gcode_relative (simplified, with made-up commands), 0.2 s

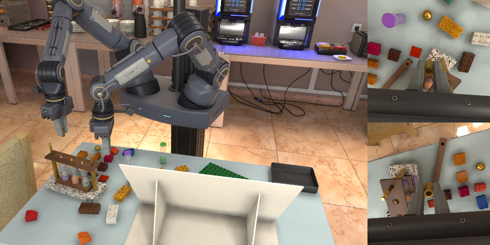R 519 -181 177, 0 0 -100, -99 -14 0, 14. L 512 19 160, 0 0 -100, 85 53 0, 14. Base. Camera 1158 632 742, -78 -39 -48, -46 89 3

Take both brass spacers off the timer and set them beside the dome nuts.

T1 G91 G1 X-37.7 Y-10.6 Z-25.5 A0.0 B-0.2 C0.5 S0.1
T2 G91 G1 X-18.2 Y3.5 Z-45.1 A0.0 B-0.1 C9.8 S0.0
